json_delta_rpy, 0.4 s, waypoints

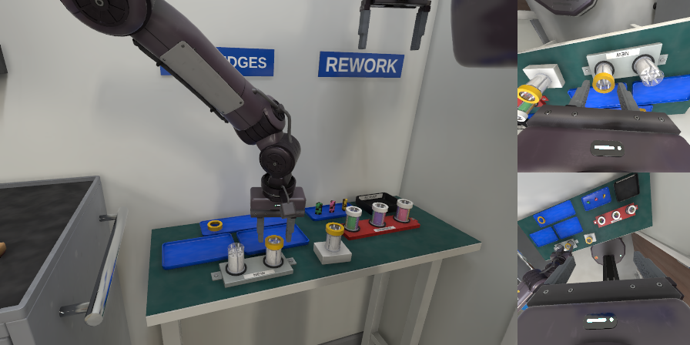R 443 30 496, 0 0 -100, 0 -100 0, 110. L 334 283 85, 20 -1 -98, 3 100 0, 52. Base. Camera -216 367 439, 94 -8 -34, -8 -100 2

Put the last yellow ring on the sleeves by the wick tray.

{"right": {"position": {"x": -0.4, "y": 0.0, "z": 0.2}}, "left": {"position": {"x": 45.5, "y": 40.0, "z": 21.3}, "rotation": {"roll": 0.1, "pitch": -0.1, "yaw": 0.0}}}
